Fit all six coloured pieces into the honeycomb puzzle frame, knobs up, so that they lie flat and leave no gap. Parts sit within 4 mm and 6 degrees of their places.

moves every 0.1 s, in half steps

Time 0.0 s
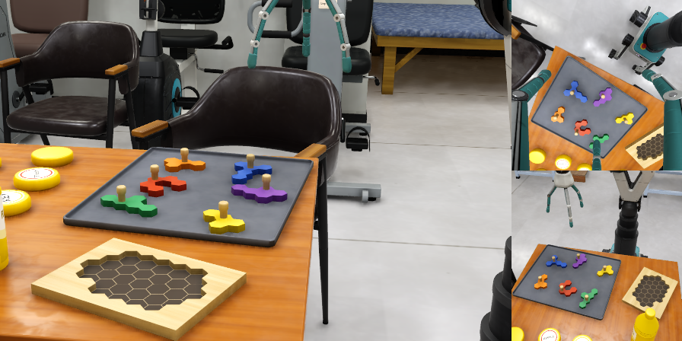C519 R523559578500600500484500401175t500404700i583548700m417548700e586500638

R502498496
R500498496500498500500t500506500i495497500m505497500
R498498495500496500500t500512500i490494500m510494500
R493498490500484500500t500512500i490494500m510494500
R487498485500470500500t500511500i491495500m509495500
R476506476500450500500t500511500i490495500m510495500
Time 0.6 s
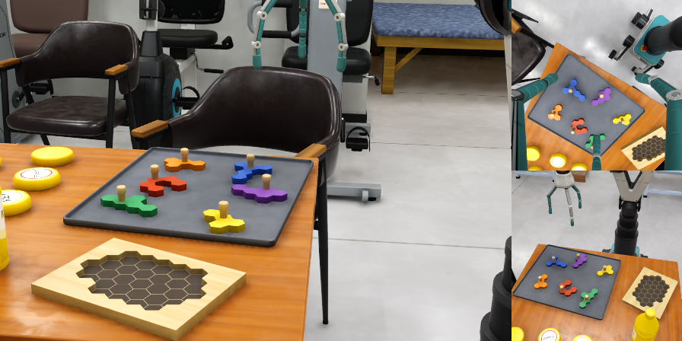C519 R522559577500600500492500400152t500418700i571541700m429541700e584500638

R468520470500434500500t500511500i491495500m509495500
R461542464502422501500t500511500i491495500m509495500
R458568463501416503500t500511500i491494500m509494500e451510486
R457590460499414502500t500511500i491494500m509494500e450518488
R458608463499418502500t500511500i490494500m510494500e450524488
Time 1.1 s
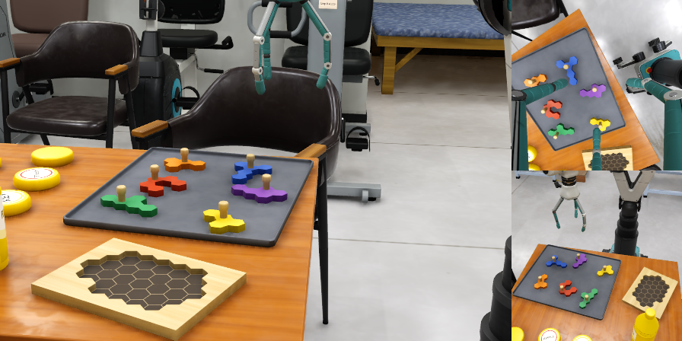C519 R515568571500600500540500408119t500435700i558533700m442533700e573500635

R466614469500428500500t500511500i490495500m510495500
R474616475500444500500t500511500i490495500m510495500
R484604482499462502500t500512500i490494500m510494500
R492588489499480502500t500512500i490494500m510494500
R496562494t500512500i490494500m510494500
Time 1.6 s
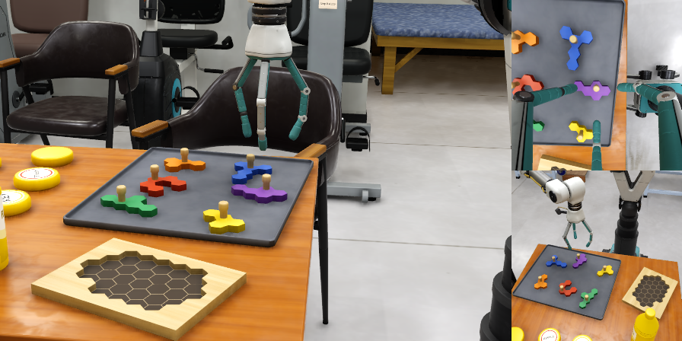C519 R508592565501600500576499435083t500454700i542524700m458524700e564507632

R500536496t500512500i490494500m510494500
R501516498t500512500i489494500m511494500
Rt500513500i489494500m511494500
Rt500511500i489494500m511494500
Rt500506500i495497500m505497500
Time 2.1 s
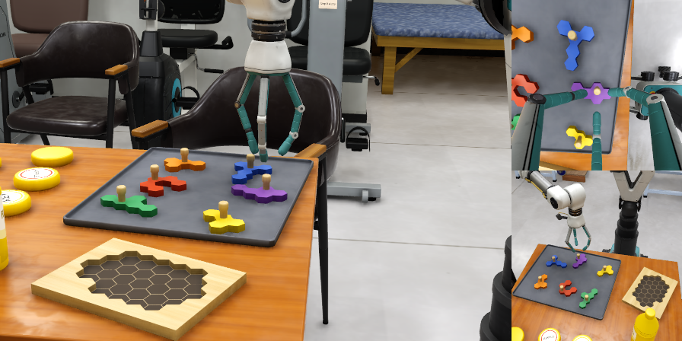C519 R508599565500600500577500436040t500476700i524514700m476514700e563510632

Rt500503500i495497500m505497500
Rt500504499i496497499m504497499
Rt500508498i490494497m510494497
R502498496t500501499i497499499m503499499
R504496495t500497501i501501501m499501501
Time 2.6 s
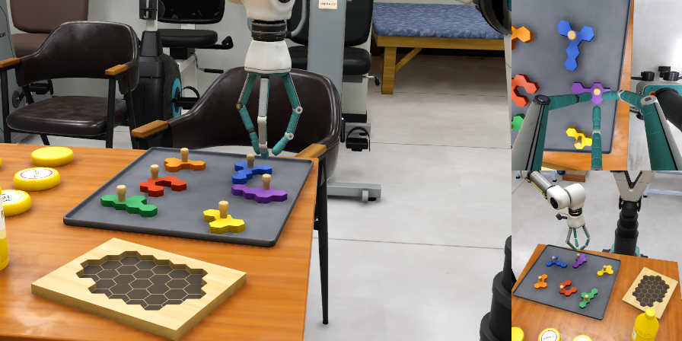C519 R508599565500600500577500436021t500484698i515508698m485508698e563510632

hold
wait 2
Ri501500500
R501500498
R499506497
R499518497
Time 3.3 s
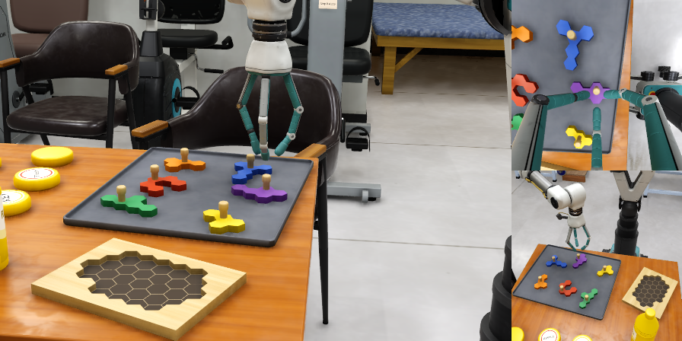C519 R508599565500600500577500436029t500479700i518510700m482510700e563510632

R499532497
R501546498e496512500
R501552498e494514499
R501552498e494518499
R501546498
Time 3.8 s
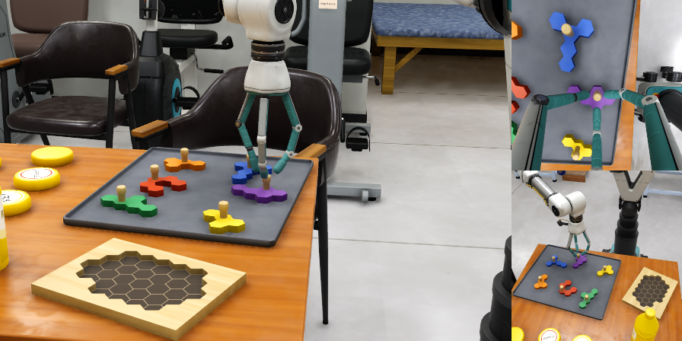C519 R507608565500600500577500436029t500479700i518510700m482510700e561512631

R504534497
R502520496
hold
hold
hold
Rt500504500i497499500m502498500
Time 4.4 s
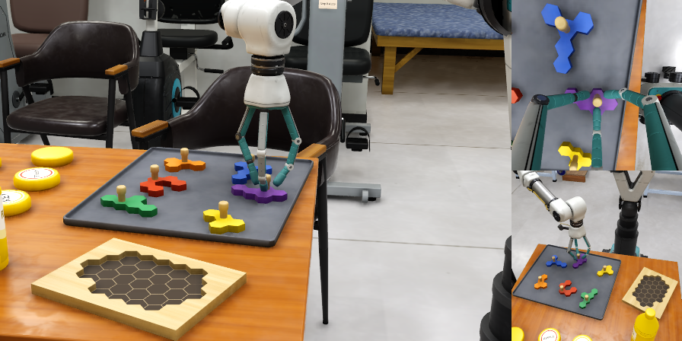C519 R508613565500600500577500436029t500479700i518510700m482510700e560514631

Rt500506500i495497500m504497500
Rt500506500m504497500
Rt500506500i496497500m505498500
Rt500506500i495497500m505498500
Rt500506500m505498500
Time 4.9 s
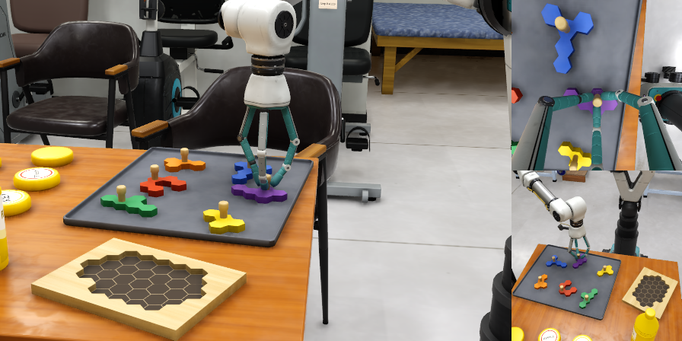C519 R508613565500600500577500436014t500488700i512507700m489507700e560514631

Rt500501500i499500500m504497500
Rm504497500
Rt500505498i495496498m503498498
Rt500511496i489493495m508496496
R503496499t500512496i486492495m510495496
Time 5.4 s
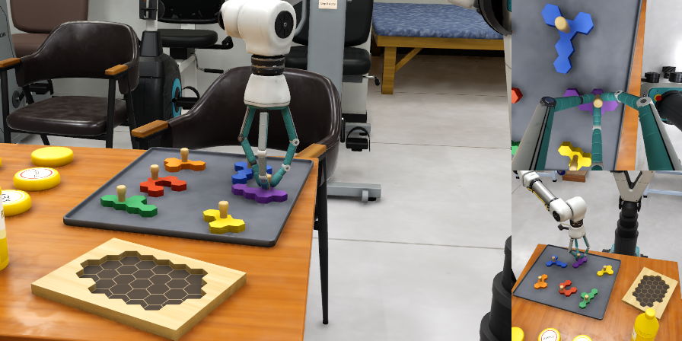C519 R507613565500600500577500436009t500491699i511507699m492505699e560514631

R503490499m510494496
R503480499t500509497i488491495
R502458496
R502444496m510494496
R502444496
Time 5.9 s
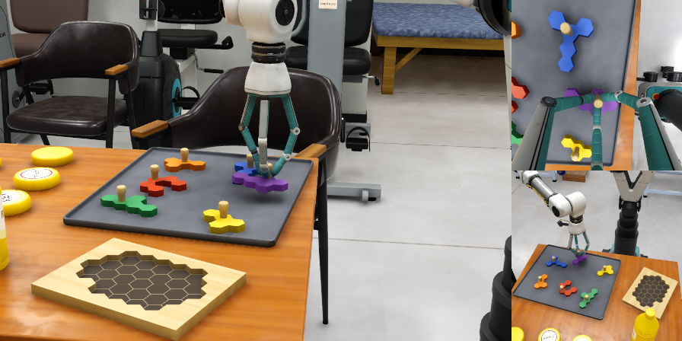C519 R508608565500600500577500436008t500492699i511507700m492505699e561513632

R501458498
R501476498
hold
hold
hold
R498494495500496500500
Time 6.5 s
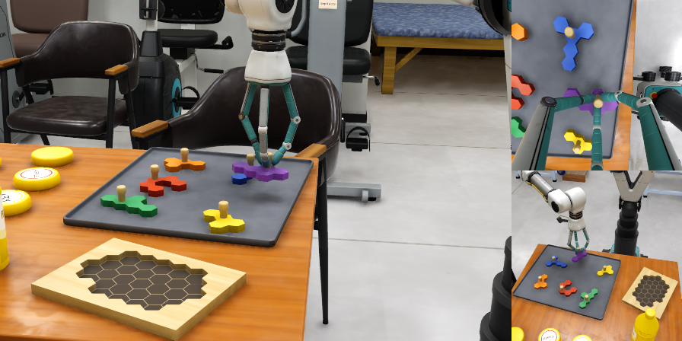C519 R508603565500600500577500436008t500492699i511507700m492505699e562511632

R494488489500492500500
R484474473502480501500
R470462455502468501500
R454458432502450501500e436472457
R440462417500438500500
